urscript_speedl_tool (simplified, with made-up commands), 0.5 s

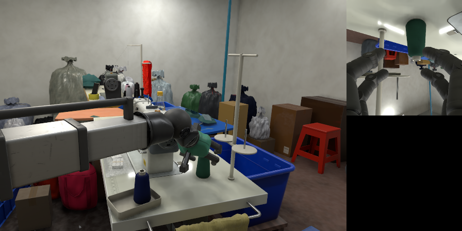R 107 312 753, 39 61 69, -88 2 47, 53, tips 19 -35 147, 18 34 147, -18 34 147, -18 -34 146. Camera 427, 1 24 97, 100 -3 0

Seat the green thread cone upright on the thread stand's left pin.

speedl(in_tool([-0.087, 0.050, 0.069, -0.30, -0.14, -0.15]), a=5)
rq_move(146)
set_thumb([0.000, 0.000, 0.000])
set_index([0.000, 0.000, 0.000])
set_middle([0.000, 0.000, 0.000])
set_ring([0.000, 0.000, 0.000])
